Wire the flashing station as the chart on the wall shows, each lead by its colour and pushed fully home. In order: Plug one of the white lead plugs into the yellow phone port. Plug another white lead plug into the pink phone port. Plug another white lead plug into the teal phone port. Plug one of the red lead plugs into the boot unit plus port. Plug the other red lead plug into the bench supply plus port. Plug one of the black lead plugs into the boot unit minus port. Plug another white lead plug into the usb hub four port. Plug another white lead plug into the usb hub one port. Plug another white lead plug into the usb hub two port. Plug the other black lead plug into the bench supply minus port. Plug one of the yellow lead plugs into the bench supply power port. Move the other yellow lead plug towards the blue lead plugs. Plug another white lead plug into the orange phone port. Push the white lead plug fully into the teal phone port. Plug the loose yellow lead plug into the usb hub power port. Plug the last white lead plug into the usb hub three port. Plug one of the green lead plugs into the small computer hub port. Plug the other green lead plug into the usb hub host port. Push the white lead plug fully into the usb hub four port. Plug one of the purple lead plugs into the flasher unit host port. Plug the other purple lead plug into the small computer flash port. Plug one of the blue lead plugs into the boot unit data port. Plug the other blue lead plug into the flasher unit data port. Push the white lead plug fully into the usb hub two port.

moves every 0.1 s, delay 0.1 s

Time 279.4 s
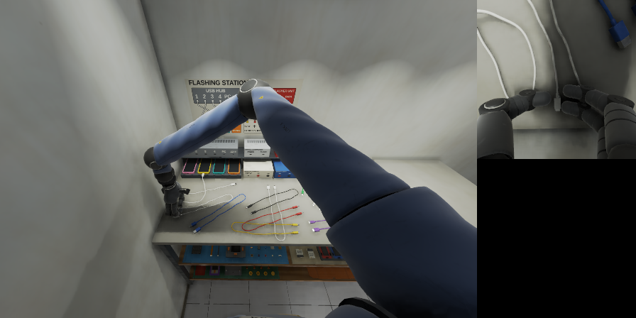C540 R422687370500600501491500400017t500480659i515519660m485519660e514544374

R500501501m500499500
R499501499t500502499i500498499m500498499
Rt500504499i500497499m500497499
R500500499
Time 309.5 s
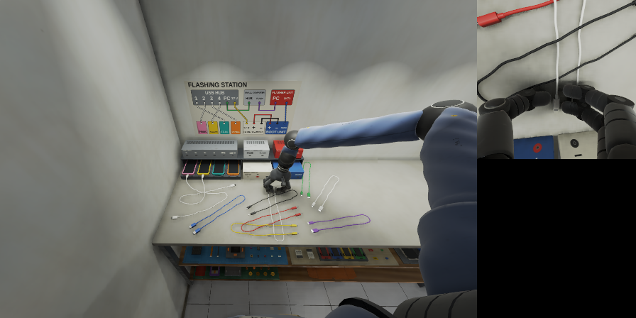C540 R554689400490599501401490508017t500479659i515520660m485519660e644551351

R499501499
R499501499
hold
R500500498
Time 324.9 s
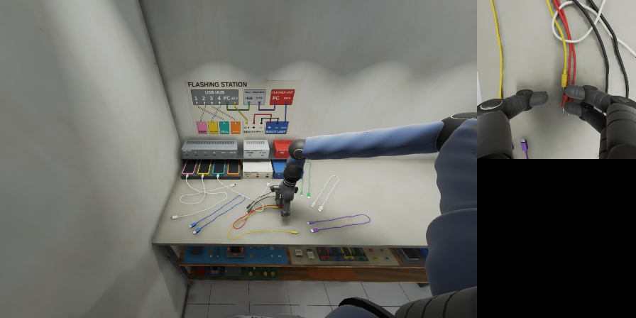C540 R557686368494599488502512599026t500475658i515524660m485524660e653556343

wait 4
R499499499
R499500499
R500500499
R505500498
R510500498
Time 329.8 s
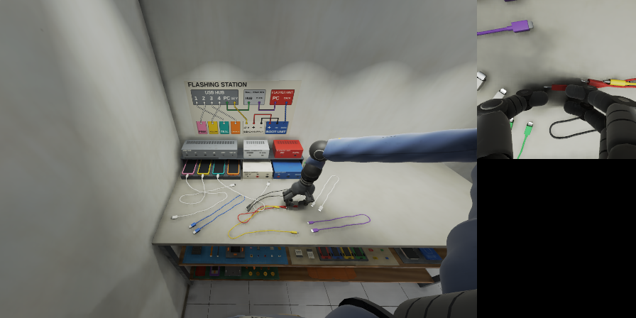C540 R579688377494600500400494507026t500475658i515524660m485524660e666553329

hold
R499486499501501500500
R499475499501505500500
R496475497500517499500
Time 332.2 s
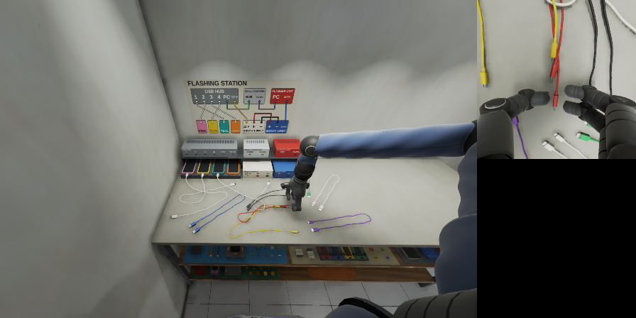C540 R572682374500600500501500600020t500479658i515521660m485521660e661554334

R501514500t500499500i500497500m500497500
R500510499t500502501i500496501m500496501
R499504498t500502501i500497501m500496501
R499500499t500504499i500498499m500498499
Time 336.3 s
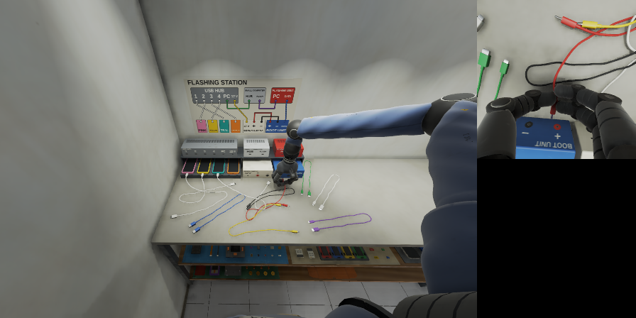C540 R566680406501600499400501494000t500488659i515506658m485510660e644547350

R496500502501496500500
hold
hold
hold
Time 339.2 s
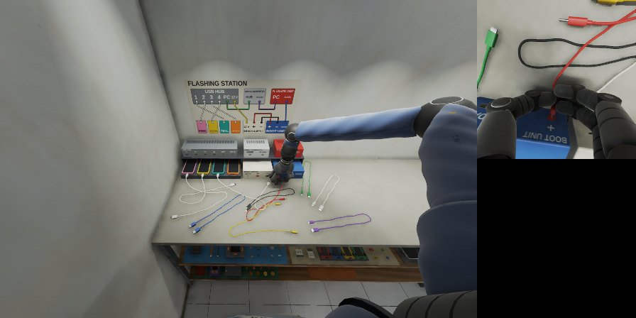C540 R564685414500600507401501486000t500488659i515505658m485510660e642549352

hold
hold
hold
hold
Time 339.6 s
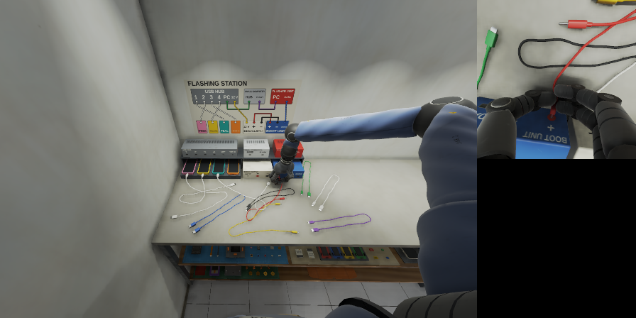C540 R564685414500600507401501486000t500488659i515505658m485510660e642549352

R499498501
R499498502
R499498503
R499498504
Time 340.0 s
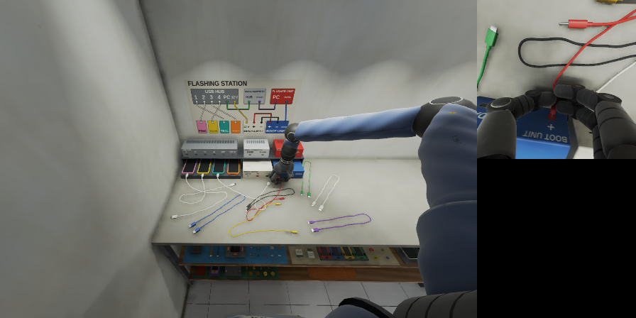C540 R564685414500600507401501486000t500488658i515505658m485510660e642549352

R499498505
R499498504
R499498505
R499498506
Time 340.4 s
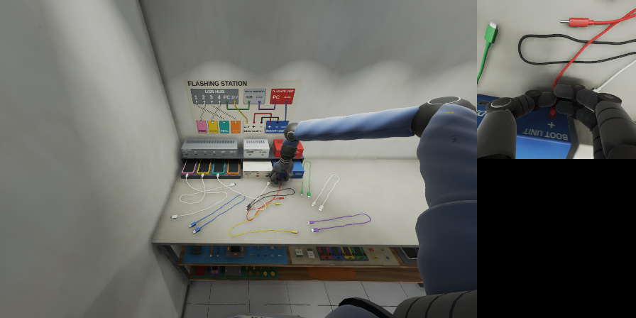C540 R564685416500600507401501486000t500488658i515505658m485510660e641550353

R499498507
R499497508
hold
hold
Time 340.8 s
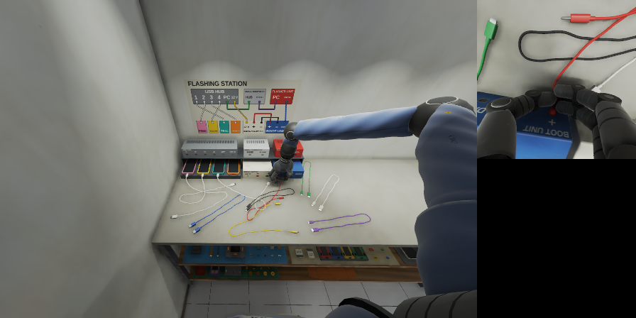C540 R564685417500600507401501486000t500488658i515505658m485510660e641550354

R499498504
hold
hold
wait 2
R499498502
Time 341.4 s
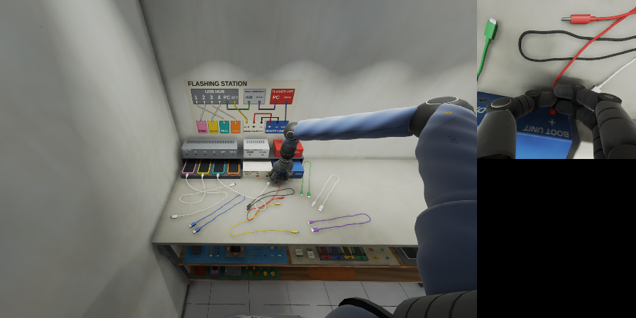C540 R564685417500600507401501486000t500488658i515505658m485510660e641550354

R499498501t500509495
Rt500505496i500500499m500495497
R499498501t500497499i500508501m500503499
Rt500492500i500513502m500508500
Rt500491501i500513501m500509500
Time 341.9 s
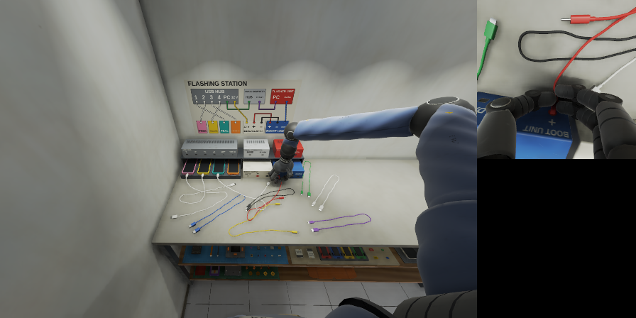C540 R564685417500600507401501486000t500487658i515507658m485511660e641550353

Rt500493501i500508501
Rt500498500i500503500
Rm500501500
hold
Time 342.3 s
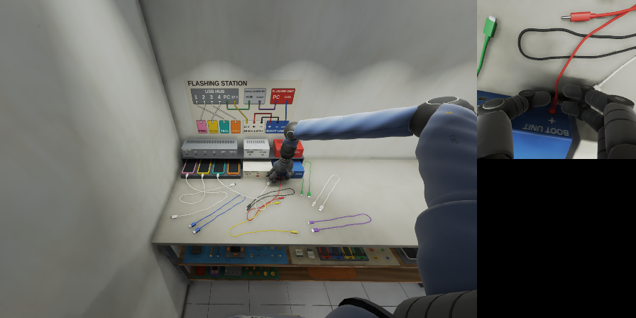C540 R564684417500600507401501486018t500479659i515519660m485519660e641550353

hold
hold
hold
hold
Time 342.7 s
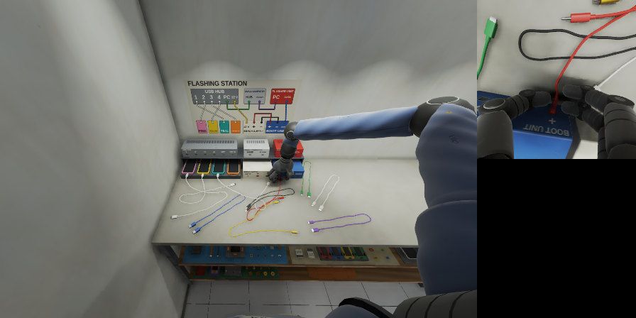C540 R564684417500600507401501486017t500479658i515519660m485519660e641550353

hold
hold
hold
R499487495
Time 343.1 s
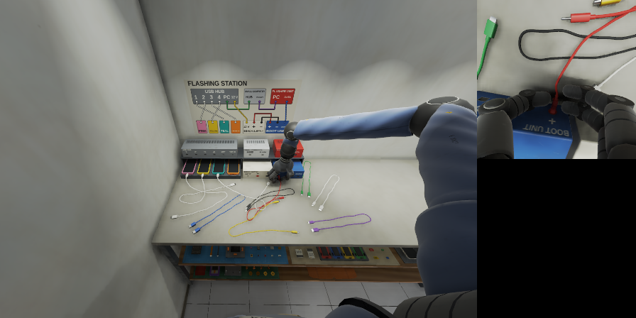C540 R564684417500600507401501486017t500479658i515519660m485519660e641550353

R499476490e507488494
R500472478500501500500e511485490
R499474468500505500500
R497482466499518501500
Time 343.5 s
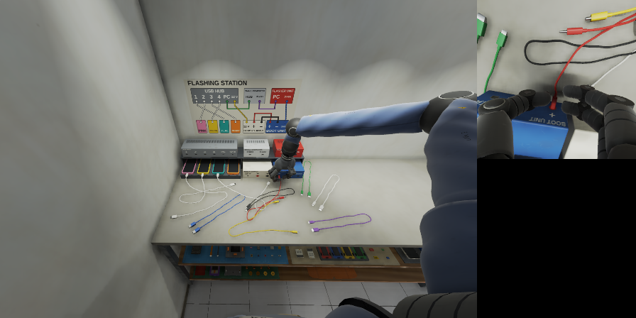C540 R564676412499600507401500487017t500479658i515519660m485519660e644544350

R496491469498531502500t500496500i500504500m500504500
R495498475497537503500t500494500i500506500m500506500e506507495
R494500480498538503500e507506495
R494501482499538503500e508509494
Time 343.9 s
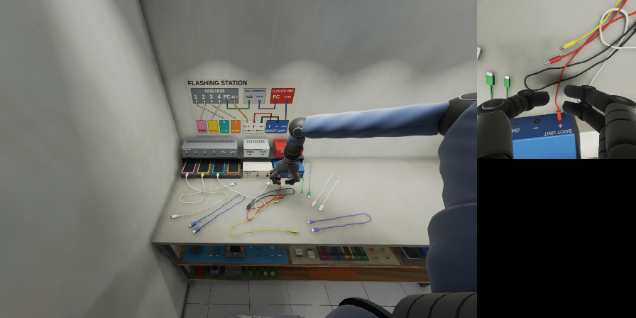C540 R563671399499600506404497527024t500476658i515522660m485522660e650545346

R495504482500538504500e508511493
R495506482500537504500e508513493
R495507484500534503500e506512495
R496508486501529502500e504510497
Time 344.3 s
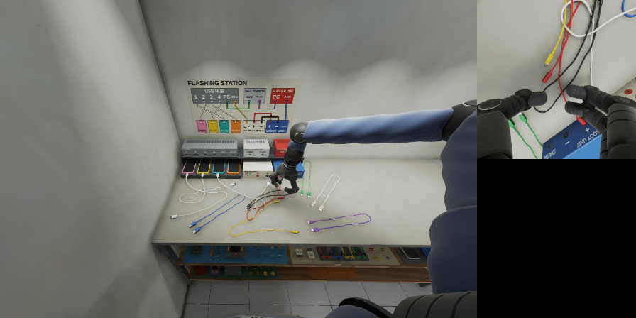C540 R561674392497600507434493575029t500473658i515525660m485525660e653549343

R496508488501524502500e504509497
R496505491501518502500e503507497
R498505493501513501500e503508498
R499500497e502503498
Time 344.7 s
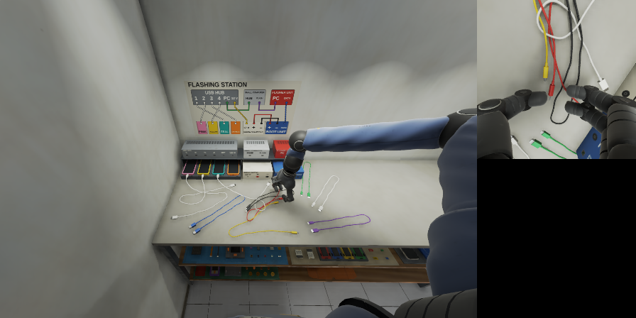C540 R559679387498600509467491594029t500473658i515525660m485525660e653553343

R499498498500502500500
hold
hold
R505504500500499500500t500506500i500496500m500496500
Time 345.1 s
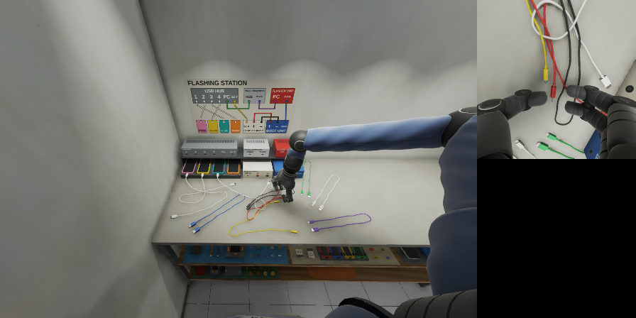C540 R559678386498600509473490596029t500473658i515525660m485525660e653552343

R510510501i500495500m500495500
R511514500500499500500t500505500i500495500
R509515500t500499500i500499500m500501500
R505514500t500500499i500499499m500499499
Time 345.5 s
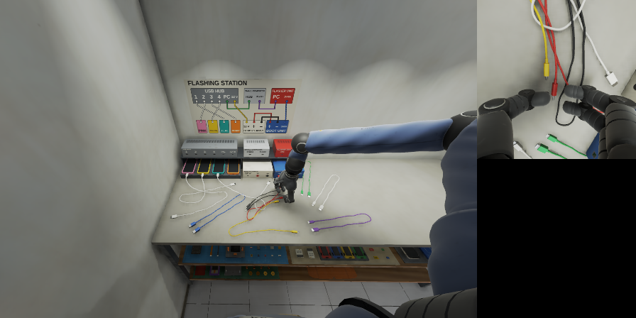C540 R563682387498600509472491595019t500479658i515521660m485521660e655554341

R501510499501499500500t500501500i500498500m500497500
R499504499t500500499i500499500m500499500
Rt500502499i500497499m500497499
Rt500500501i500499500m500499500
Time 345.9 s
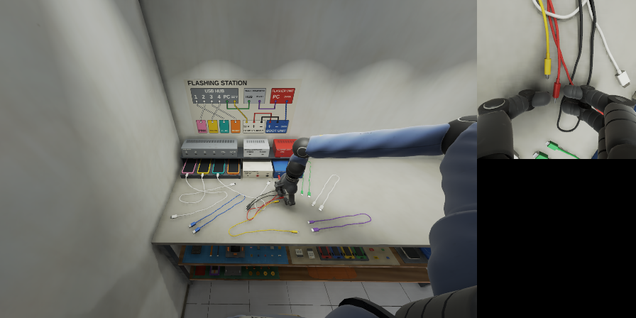C540 R564687387498600510471490595018t500479658i515519660m485520660e656557340

Rt500502500i500498500m500498500
Rt500504501i500496501m500496501
hold
Rt500504501i500496501m500496501
Rt500504500i500495500m500495500
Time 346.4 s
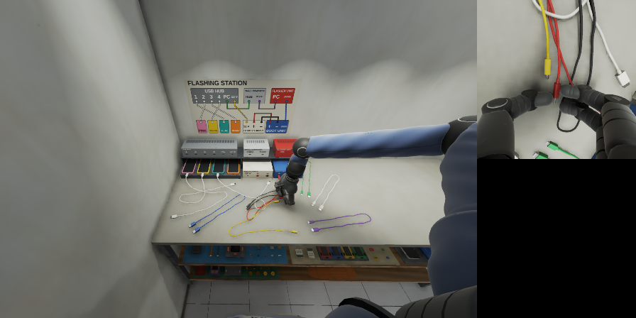C540 R564687387498599510471490595010t500483658i515515660m485516660e656557340

Rt500504500i500495500m500495500
Rt500504500i500495500m500495500
Rt500499500i500499500m500495500
Rt500501498i500498498m500499499
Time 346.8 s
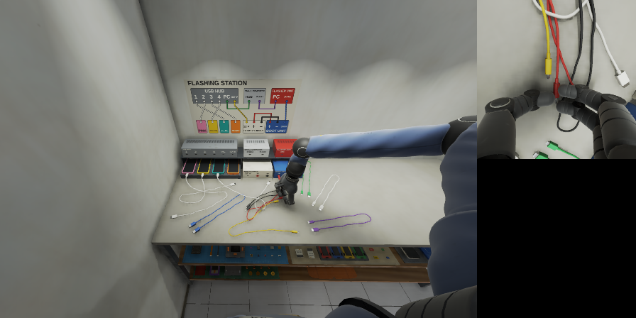C540 R564687387497599510471490595002t500486659i515512661m485510660e656557340

Rt500503497i500496497m500499498
Rt500506496i500495497m500498497
Rm500498498
Rm500498499
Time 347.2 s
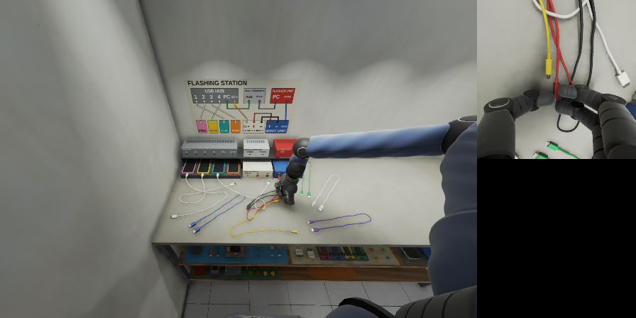C540 R564687387498599510471490595001t500486658i515511660m485508658e656557340

Rt500506497i500494497
Rm500499500
Ri500493497
hold
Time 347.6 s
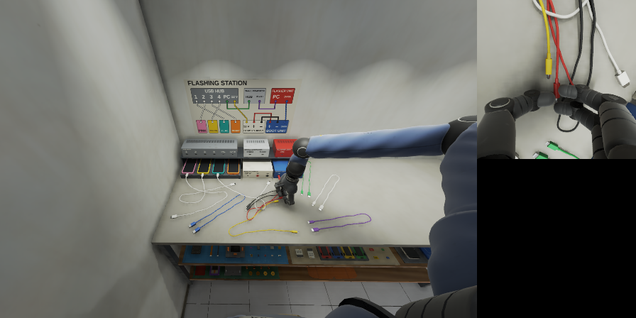C540 R564687387498599510471490595000t500486658i515512661m485506658e656557340

R500499498
R505496495500502500500
R511493491500503500500
R516494488500504500500
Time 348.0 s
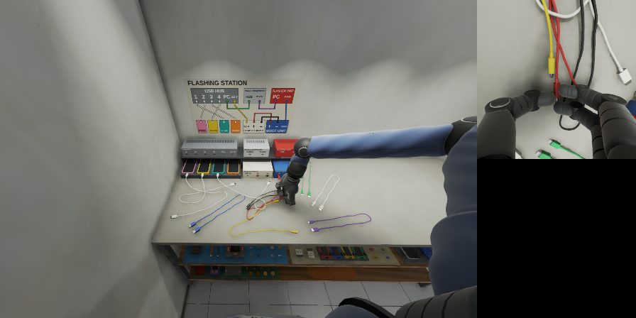C540 R566686386498599510473490596000t500487658i515512661m485506658e657557339

R520497485500505500500e516499481
R521499484500505500500i500492496m500499500e517497480
R520500485500505500500e518500479
R515502489500504500500
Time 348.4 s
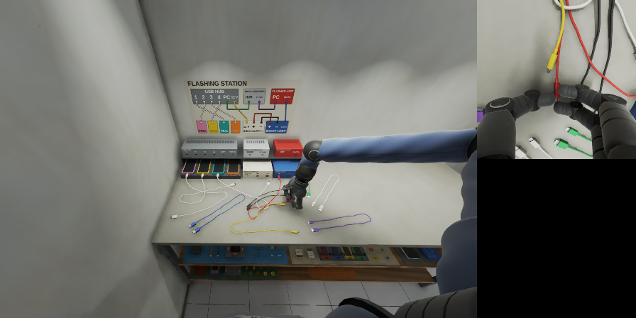C540 R574686380498599510479490597000t500487658i515512661m485506657e664556332

R509503492t500504498i500494497
R504502496500501500500t500501499i500498499
Rt500499500i500501500m500501500
Rt500498500i500502500m500503500
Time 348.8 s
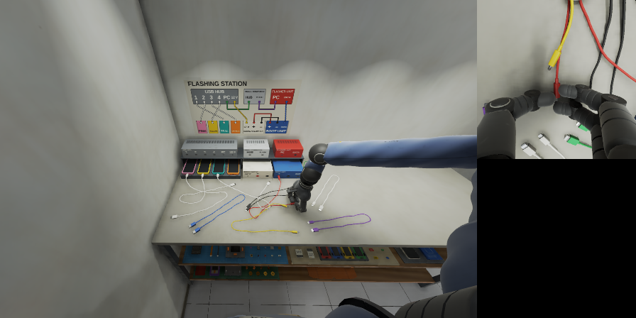C540 R578688378498599510483490598000t500487658i515512661m485505657e668558327

Rt500496500i500504500m500504500
Rt500495500i500505500m500505500
Rt500493500i500508500m500511502
Rm500511502
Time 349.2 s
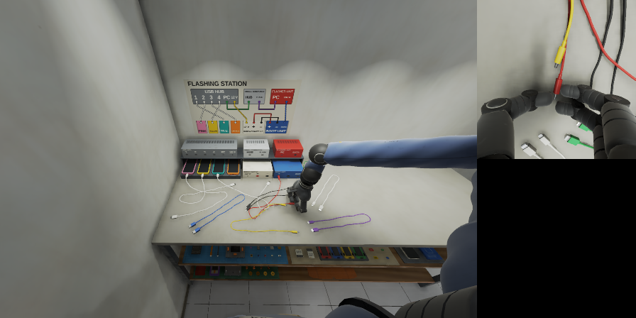C540 R578688378498599510483490598009t500482658i515517661m485510657e668558327

Ri500503499
Rm500504501
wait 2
Rm500501500
hold
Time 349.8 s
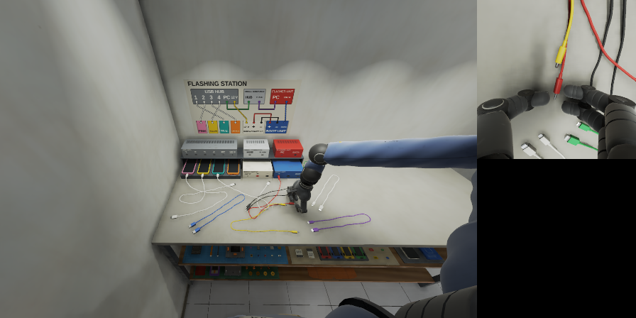C540 R578688378498599510483490598020t500477658i515521660m485520660e668558327

hold
R495499498499502499500t500502500i500499500m500499500
R490499498497504499500t500505498i500497499m500497499
R487499500496504499500t500502500i500499500m500499500
R488499500496504499500t500504498i500496498m500496498
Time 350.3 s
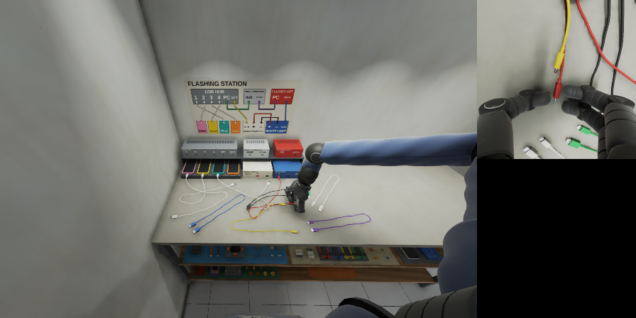C540 R576688377499600507486493599016t500480658i515519660m485519659e665558330

R487499499497505500500t500500501i500499500m500499500
R488500498497505500500t500503499i500497499m500497499
R489500498497504499500t500498501i500501501m500501501
R490499499497503500500t500498501
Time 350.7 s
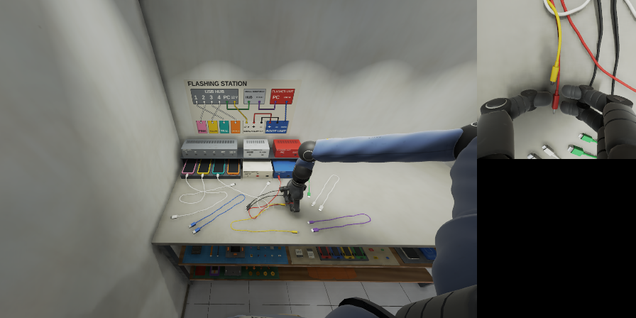C540 R571689377500600502493498600012t500482657i515517659m485517659e660558335

R494498500498502500500
R498498499m500501501
hold
Rt500504500i500496500m500496500
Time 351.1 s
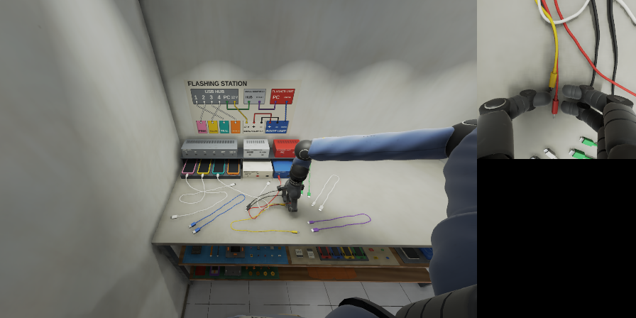C540 R569689377500600500496500600015t500480658i515518660m485518660e658559338

Rt500505500m500495500
Rt500505500i500496500m500495500
Rt500504500i500496500m500495500
Rt500503500i500496500m500495500
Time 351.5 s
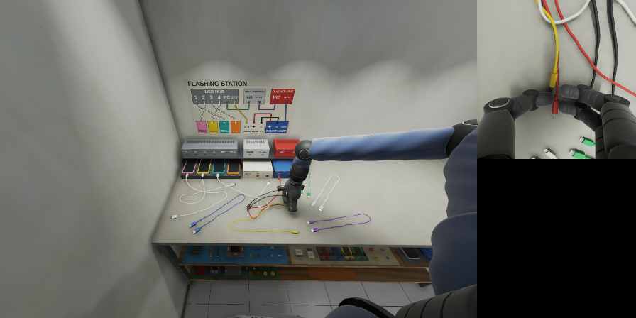C540 R569689377500600500495500600006t500485658i515514660m485514660e658559338

Rt500503500i500496500m500499500
Rt500498500i500496501m500501500
Ri500495501
Ri500495500
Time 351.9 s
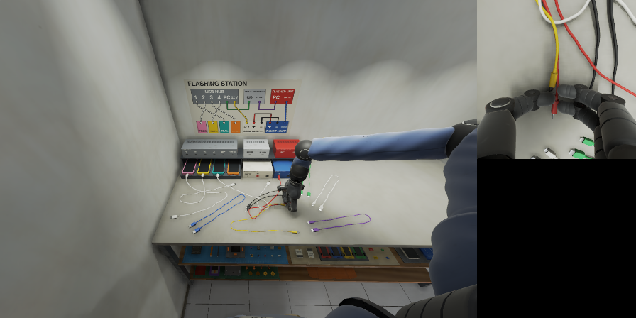C540 R569689377500600500495500600003t500486659i515510660m485513660e658559338

Ri500494500
Rt500503499i500498499m500498499
Rt500507497i500497497m500495498
Rt500508496i500496496m500493497
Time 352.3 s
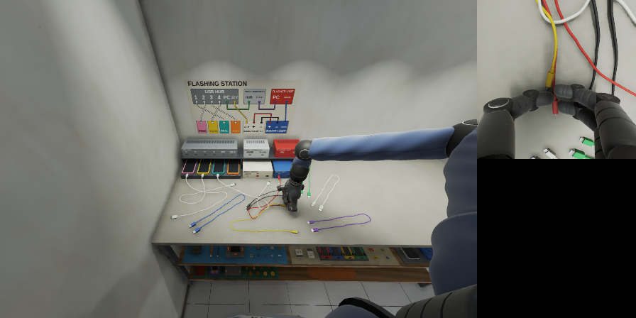C540 R569689377500600500495500600001t500485659i515505660m485513660e658559338

Rt500505497i500498498m500496498
Ri500498499
hold
Rt500505497m500496498
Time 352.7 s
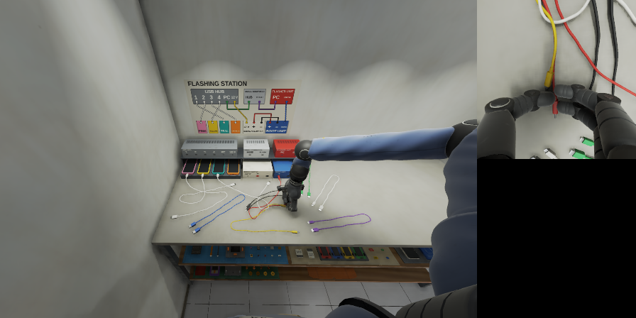C540 R569689377500600500495500600000t500486659i515505659m485512660e658559338

Ri500497498
hold
Rt500506497m500495498
Ri500496498
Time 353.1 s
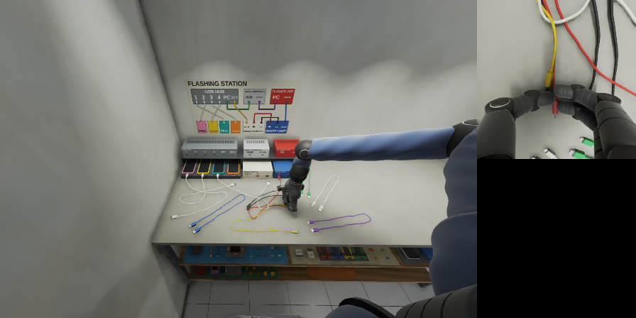C540 R569689377500600500495500600000t500486659i515505659m485512660e658559338

hold
hold
Rm500494498
Rt500507497
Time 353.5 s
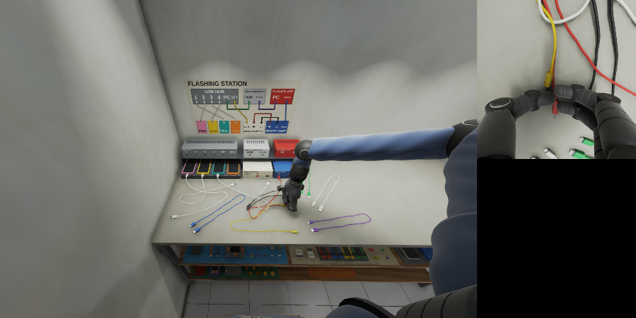C540 R569689377500600500495500600000t500487659i515505660m485512660e658559338

Rt500507496i500495497
Rm500494497
R499497499t500507495
R499488499t500508495m500493497
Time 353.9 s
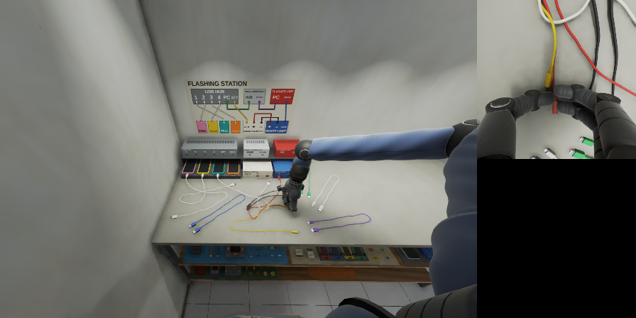C540 R569689377500600500495500600000t500487659i515505660m485511660e658558338

R498480500501498500500e502489498
R492477504500490500500i500494497
R486478508500481500500
R480484512500474500500t500509495m500492497
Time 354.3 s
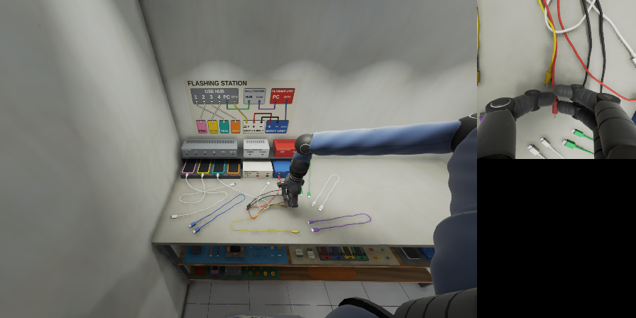C540 R567680379500600500485500599000t500487659i515505660m485511660e657554339

R477490515500469499500t500510494i500493496m500491496e481494519
R476493516500467499500e478491521
R476493515500467500500
R475493516500467500500
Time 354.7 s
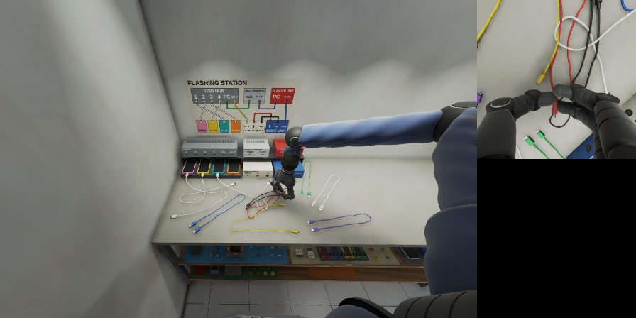C540 R557677385500600500441500581000t500487659i515504660m485511660e649551346

R473495516500468500500
R469496519500468500500e471493522
R467498520500469500500
R466501522501471500500
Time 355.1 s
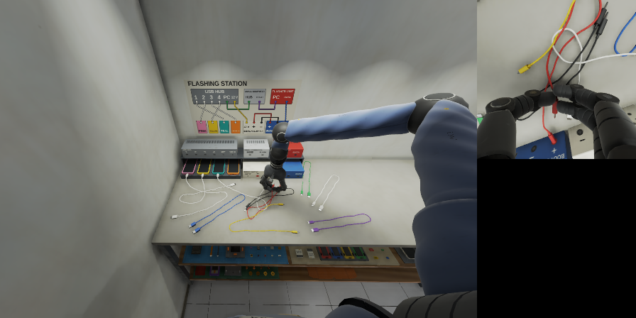C540 R545676394500600500410500543000t500487659i515503659m485511660e638548355

R468504522501474500500
R474507522501480500500
R481510520501486500500
R489509516501492500500e483503509
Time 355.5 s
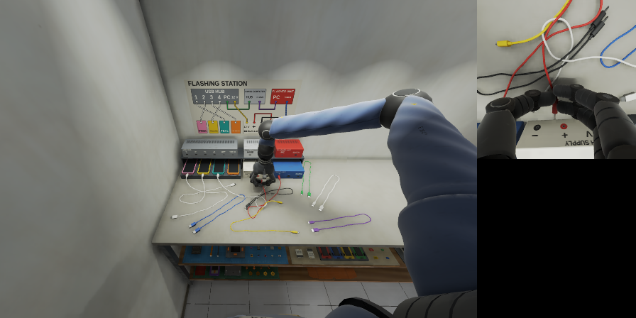C540 R533679404500600500400501509000t500487659i515503659m485511660e624548364

R494506511501497500500
R497502505
hold
hold
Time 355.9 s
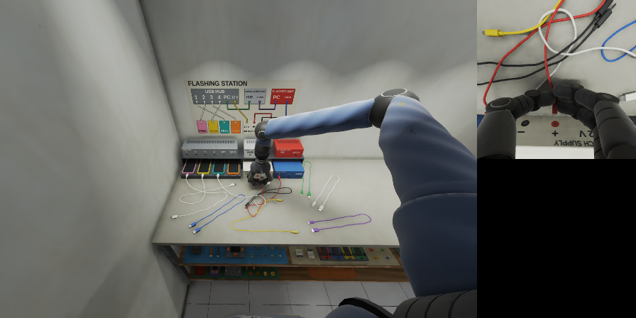C540 R531682408501600500400501504000t500487659i515503659m485511660e618549367

hold
R499499499500499500500
hold
hold
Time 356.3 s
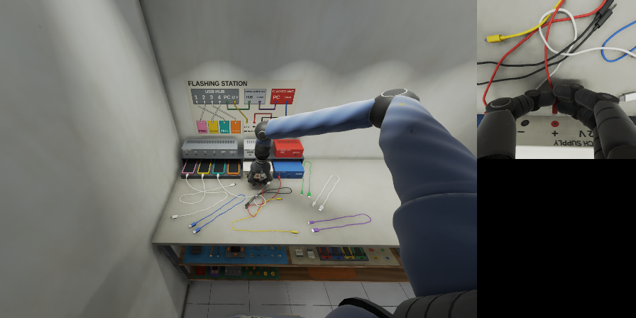C540 R531682408500600500400500503000t500487659i515503659m485511660e618549367

hold
hold
hold
hold
